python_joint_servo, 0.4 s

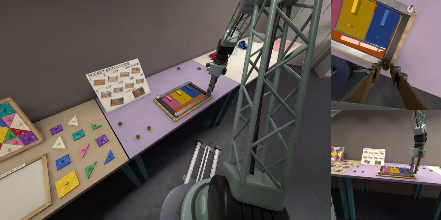R joints 26 42 100 0 39 -65, 743 -350 79, 0 0 -100, 64 -77 0, 34. Torso joints 37. Base. Head -13 48. Camera 57 192 705, 66 -15 -74, -23 -97 0
arm.servo_j([0.456, 0.733, 1.738, -0.004, 0.674, -1.142])
arm.gripper.move(0.034)
torso.move(0.037)
base.move(0.000, 0.000, 0.000)
head.move(-0.230, 0.832)

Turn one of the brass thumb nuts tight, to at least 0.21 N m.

arm.servo_j([0.455, 0.733, 1.739, -0.006, 0.671, -1.807])
